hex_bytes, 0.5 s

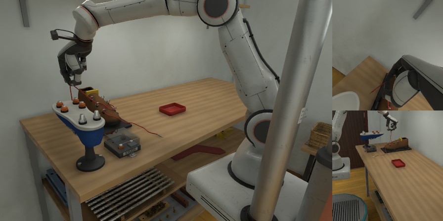R -362 262 872, -1 100 0, -72 -1 69, 0, tips 25 56 155, 27 74 157, 9 63 92, -14 60 82, -31 58 74. Base. Camera 445, 2 37 93, 100 -4 0

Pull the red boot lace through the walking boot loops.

8588DB8188177E4903FFF800800800800800800800800800800800800800800800800800800
